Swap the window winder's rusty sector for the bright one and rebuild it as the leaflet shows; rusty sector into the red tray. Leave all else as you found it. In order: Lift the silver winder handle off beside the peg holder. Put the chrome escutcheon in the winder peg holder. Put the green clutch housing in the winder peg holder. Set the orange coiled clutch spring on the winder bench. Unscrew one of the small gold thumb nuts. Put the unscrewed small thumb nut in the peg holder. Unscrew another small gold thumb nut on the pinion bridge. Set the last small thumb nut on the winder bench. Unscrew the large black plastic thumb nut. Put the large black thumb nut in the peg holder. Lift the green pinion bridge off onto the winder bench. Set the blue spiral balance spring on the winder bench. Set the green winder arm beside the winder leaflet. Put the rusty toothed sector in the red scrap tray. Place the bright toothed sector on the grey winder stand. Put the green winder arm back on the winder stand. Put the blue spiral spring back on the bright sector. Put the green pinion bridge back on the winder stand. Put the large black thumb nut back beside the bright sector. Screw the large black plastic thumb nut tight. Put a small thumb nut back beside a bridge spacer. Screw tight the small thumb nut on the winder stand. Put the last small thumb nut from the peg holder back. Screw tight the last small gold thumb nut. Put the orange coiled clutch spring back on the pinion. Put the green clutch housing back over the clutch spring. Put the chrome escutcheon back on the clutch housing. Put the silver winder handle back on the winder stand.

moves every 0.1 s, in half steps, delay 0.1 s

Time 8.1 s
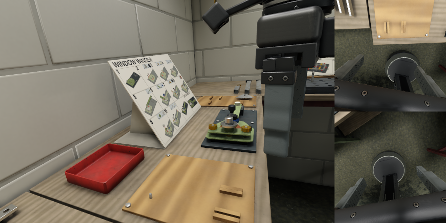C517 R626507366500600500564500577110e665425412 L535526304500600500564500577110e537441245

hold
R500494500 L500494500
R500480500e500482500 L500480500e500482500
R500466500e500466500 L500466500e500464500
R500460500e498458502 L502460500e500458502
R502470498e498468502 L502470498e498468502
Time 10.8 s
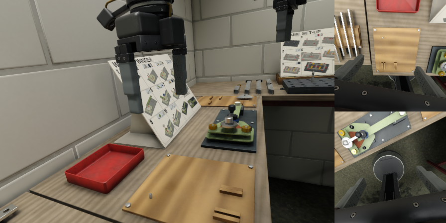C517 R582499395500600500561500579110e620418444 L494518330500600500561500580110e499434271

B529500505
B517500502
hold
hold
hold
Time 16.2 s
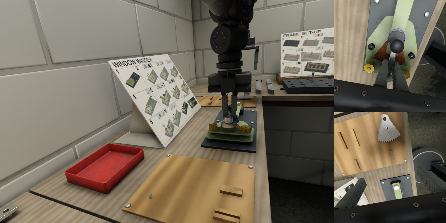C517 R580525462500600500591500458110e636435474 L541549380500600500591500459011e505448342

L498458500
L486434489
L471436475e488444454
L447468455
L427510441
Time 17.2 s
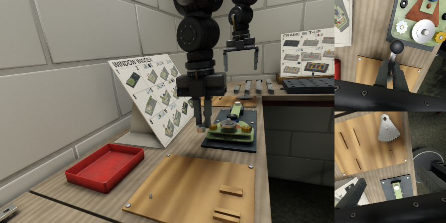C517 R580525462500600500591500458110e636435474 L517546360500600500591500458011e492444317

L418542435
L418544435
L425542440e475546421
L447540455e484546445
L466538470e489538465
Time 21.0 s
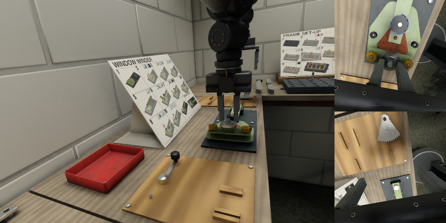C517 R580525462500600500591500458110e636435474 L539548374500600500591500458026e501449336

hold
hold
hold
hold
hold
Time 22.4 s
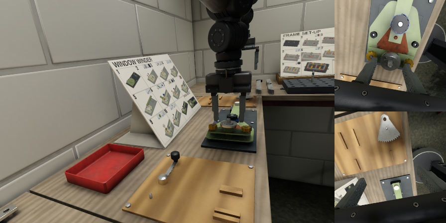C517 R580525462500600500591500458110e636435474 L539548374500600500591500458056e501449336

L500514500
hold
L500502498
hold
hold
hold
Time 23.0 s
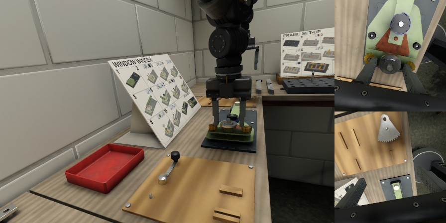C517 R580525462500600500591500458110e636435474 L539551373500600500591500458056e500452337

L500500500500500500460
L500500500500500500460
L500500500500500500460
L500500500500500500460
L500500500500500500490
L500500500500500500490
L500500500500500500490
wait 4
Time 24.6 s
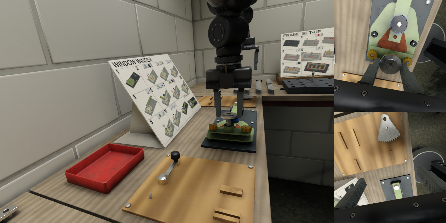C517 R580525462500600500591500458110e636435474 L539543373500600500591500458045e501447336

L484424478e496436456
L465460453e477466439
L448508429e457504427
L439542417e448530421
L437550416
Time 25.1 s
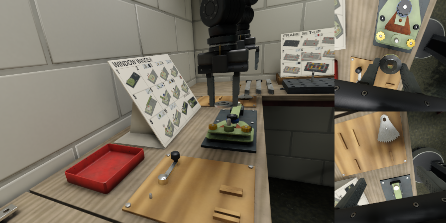C517 R580525462500600500591500458110e636435474 L531535362500600500591500458045e497438323

L439552417
L441552417
L441552417
L440552419e472542406
L447550427e480538414
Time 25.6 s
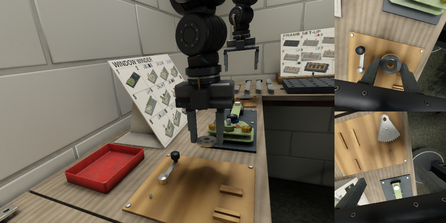C517 R580525462500600500591500458110e636435474 L515549341500600500591500458045e485449300

L456546441e487536429
L475542464e491532457
L490532488
L500518500
hold
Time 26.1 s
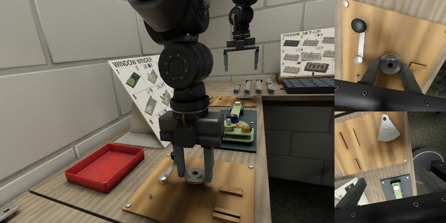C517 R580525462500600500591500458110e636435474 L508559330500600500591500458045e482458285

hold
hold
hold
hold
L500500502
L500502500
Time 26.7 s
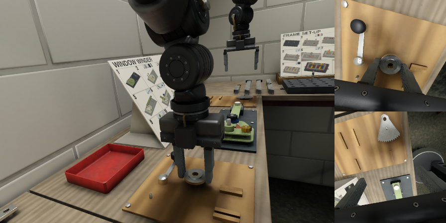C517 R580525462500600500591500458110e636435474 L508559330500600500591500458045e482459285

L500504500
L500504498
L500506500
L500508500
L500508500
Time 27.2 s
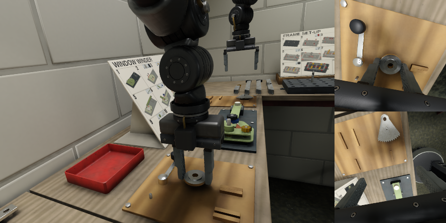C517 R580525462500600500591500458110e636435474 L508561330500600500591500458045e482460286

L500508500
L500508500
L500508500
L502506500
L502504500
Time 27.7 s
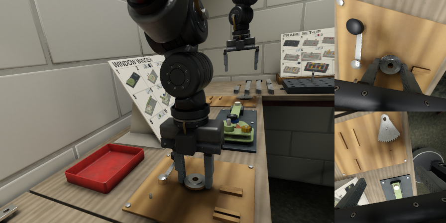C517 R580525462500600500591500458110e636435474 L508563330500600500591500458045e482461286

L500504500
L500502500
hold
hold
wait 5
L500500500500500500511
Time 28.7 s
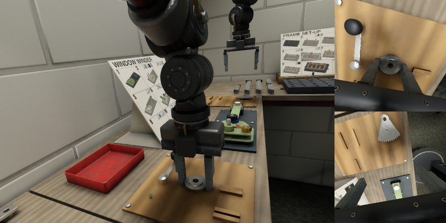C517 R580525462500600500591500458110e636435474 L508564331500600500591500458045e482462286

hold
hold
hold
hold
L502482500
L506464508500504500500
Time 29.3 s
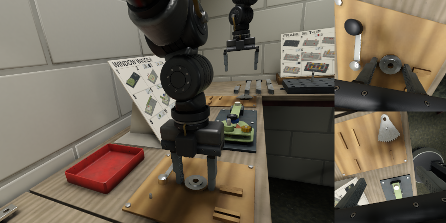C517 R580525462500600500591500458110e636435474 L508563330500600500591500458056e482462286

L522454530500514500500
L539454554500526500500
L552464571500532500500
L558474579500536500500e524476604
L560482579498538500500e528480605
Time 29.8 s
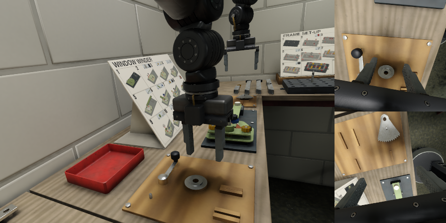C517 R580525462500600500591500458110e636435474 L516553342500600500582500442056e484455297

L560482581500538500500e534482602
L560482579500538500500e538484595
L558482579500538500500e540484587
L558482579500538498500e547486584
L553488573500534498500e545490574
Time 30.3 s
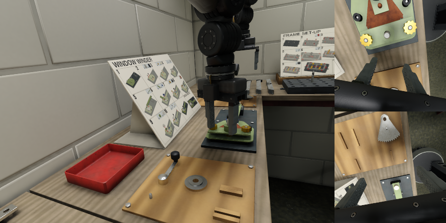C517 R580525462500600500591500458110e636435474 L531549363500600499557500418056e493450324

L541508556500526500500
L526528532502516500500
L510534512
L502532502
L500520498500500500500
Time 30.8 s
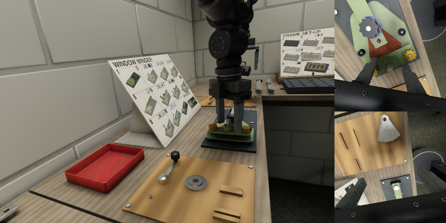C517 R580525462500600500591500458110e636435474 L539553374500600500543500410056e500453337

L500506500
hold
hold
hold
L500500500500500500460
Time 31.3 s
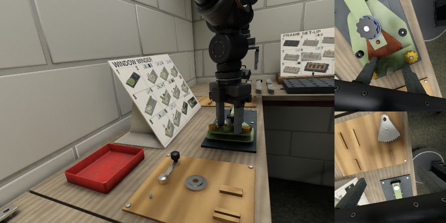C517 R580525462500600500591500458110e636435474 L539554374500600500543500410056e500455338

L500500500500500500460
L500500500500500500460
L500500498500500500460
L500500498500500500467
hold
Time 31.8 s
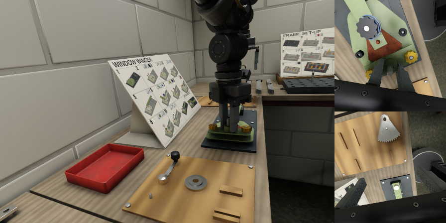C517 R580525462500600500591500458110e636435474 L539554373500600500543500410027e500455338

L500500500
hold
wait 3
L500484500
L500466500
L500452500
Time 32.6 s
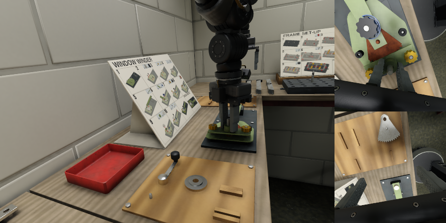C517 R580525462500600500591500458110e636435474 L539553373500600500543500410027e500454338

L500448498
L498434498
L492430492e500440471
L472456471e484460453
L452498448e463496438
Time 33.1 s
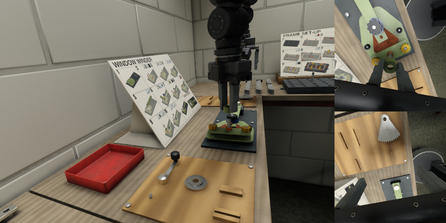C517 R580525462500600500591500458110e636435474 L538538373500600500543500410027e501442333

L441534435e453526434
L439554435e451542434
L440562437e459548437
L442564438e462546434
L446562441
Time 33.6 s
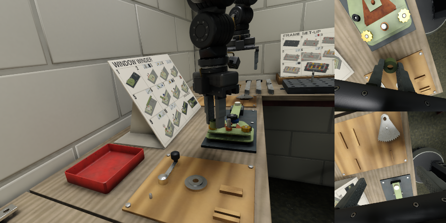C517 R580525462500600500591500458110e636435474 L524546358500600500543500410027e490448317

L451558444
L464550459
L477542476
L492530492
L498520500
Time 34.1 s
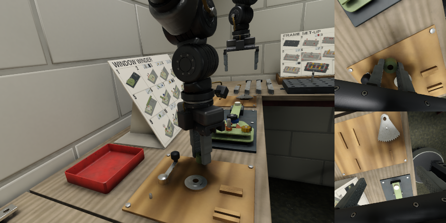C517 R580525462500600500591500458110e636435474 L514560346500600500543500410027e484459304

L502510500
hold
hold
hold
hold
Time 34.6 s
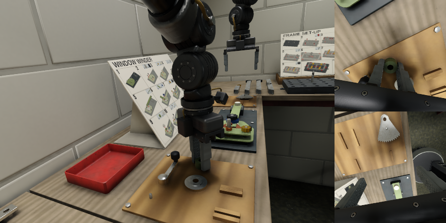C517 R580525462500600500591500458110e636435474 L513563346500600500543500410027e484461304

L500500500500500500511
hold
hold
L500500500
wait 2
L500484500
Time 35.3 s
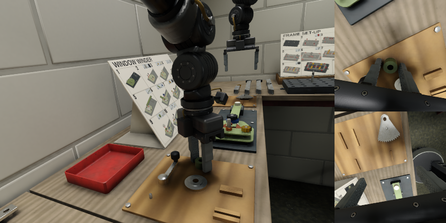C517 R580525462500600500591500458110e636435474 L513563346500600500543500410038e484461304

L502466500
L506444508
L516436518
L538444541e521450546
L556464560e531466579
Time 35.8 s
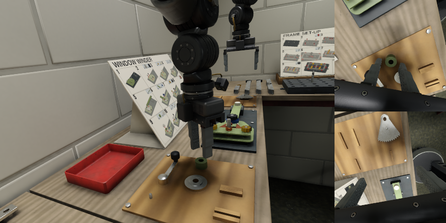C517 R580525462500600500591500458110e636435474 L515553347500600500543500410038e485454304

L568482573e536482594
L569492575e540496595
L570498573e543502592
L567502568e545504584
L552514553
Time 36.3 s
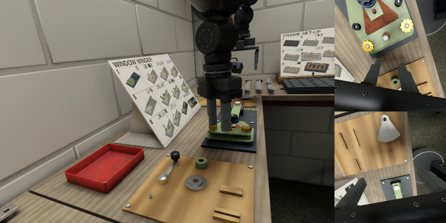C517 R580525462500600500591500458110e636435474 L531548365500600500543500410038e494449326

L533526534
L514530518
L505528505
L500518498
hold
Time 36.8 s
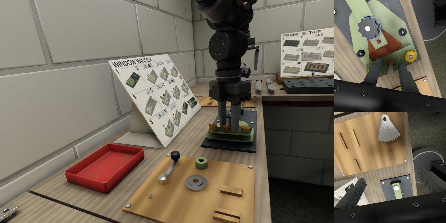C517 R580525462500600500591500458110e636435474 L539554374500600499543500410038e500455338

hold
hold
L500500500500500500462
L498500500
hold
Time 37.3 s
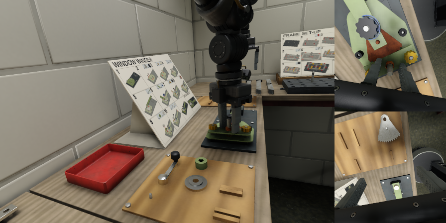C517 R580525462500600500591500458110e636435474 L539555373500600500543500410038e500455338

hold
hold
hold
hold
hold
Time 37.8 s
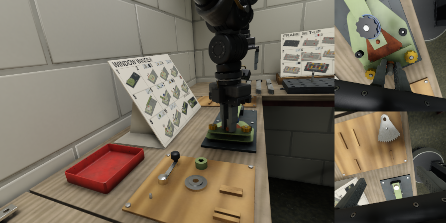C517 R580525462500600500591500458110e636435474 L539555373500600500543500410017e500455338

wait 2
L500480500
L500460500
L500446500
L500444498500504500500
L493442494500526498500
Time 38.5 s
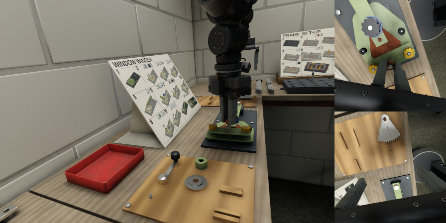C517 R580525462500600500591500458110e636435474 L539548373500600500543500410017e500450336

L484450490500552498500e496450470
L474482486500576500500
L471518483500590500500
L469538483500598500500
L467540482500598500500
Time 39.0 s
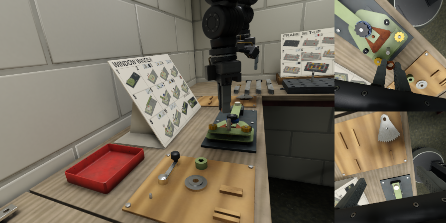C517 R580525462500600500591500458110e636435474 L534541371500600500494500400017e498443330

L469540483500598500500e485518484
L469540481500600500500e487516485
L469540481500600500500e487518485
L469540481500600500500e484520482
L469540481500598500500e489520487
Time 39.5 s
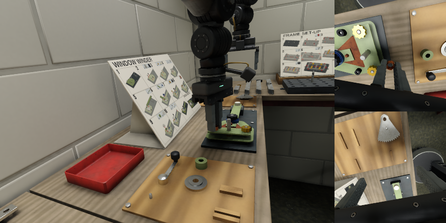C517 R580525462500600500591500458110e636435474 L526551366500600499419500441017e495448326

L471540481500594500500e489518487
L476540486502574500500
L485538493502550500500
L493532496500526500500
L498522498
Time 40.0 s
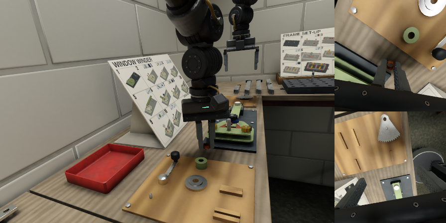C517 R580525462500600500591500458110e636435474 L520562362500600500400500507017e492454323

L500510500500502500500
hold
hold
hold
L500500500500500500511
hold
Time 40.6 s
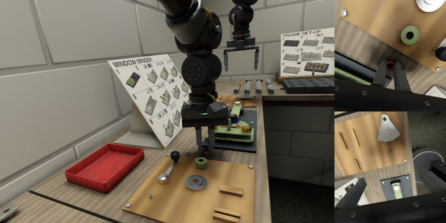C517 R580525462500600500591500458110e636435474 L519565362500600500401500512017e492457324

hold
hold
hold
L500480498500500500506
L502460498500504500500
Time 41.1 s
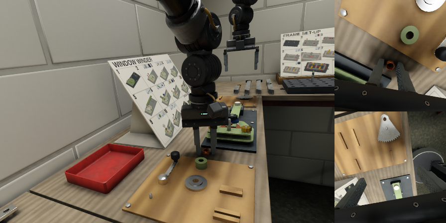C517 R580525462500600500591500458110e636435474 L520564362500600500401500512034e492457324

L510436502500522500500
L521426505500544500500
L533438507500568500500e522440511
L541464509500584500500e525458524
L543480510498592500500e526472530
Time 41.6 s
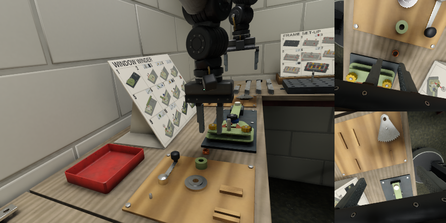C517 R580525462500600500591500458110e636435474 L525550363500600500412500547034e494444323

L543482510498594500500e523476528
L543482510500594498500e525478526
L543482510500594498500
L543482508500592500500
L545482508500594500500
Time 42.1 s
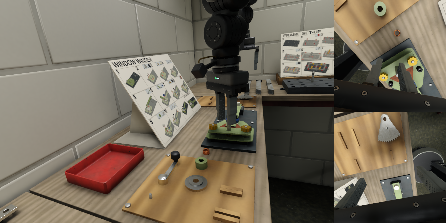C517 R580525462500600500591500458110e636435474 L536545366500600500476500597034e501438331

L543482510500594500500
L541486509500592500500e531480527
L543500510500590500500e531490534
L539518507500584500500e527508537
L525544506498554500500e513534536
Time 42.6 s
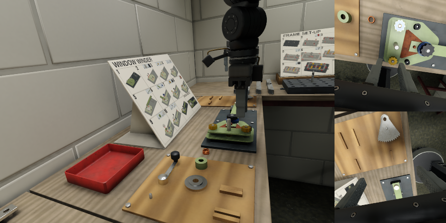C517 R580525462500600500591500458110e636435474 L547543368499600500555500584034e508433338

L510558502498522500500
L500556500500504498500
L498540500
L500520498
hold
